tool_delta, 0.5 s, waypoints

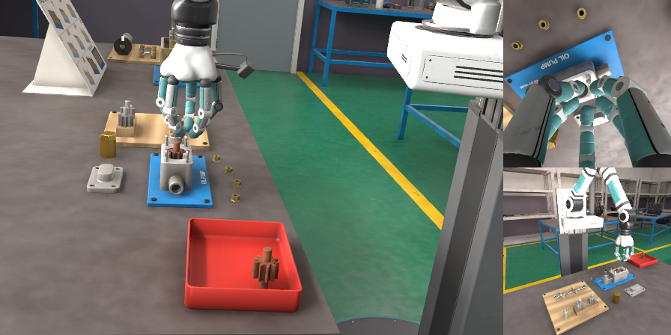R -86 313 1021, 0 100 0, -94 0 -35, 22, tips 0 -19 147, 18 -6 147, 11 16 147, -11 15 146, -18 -6 147. Camera 441, 3 35 94, 100 -9 0

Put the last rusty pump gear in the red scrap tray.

R443504494500499490500t500500499i501500500m500500500r500501500l500500500
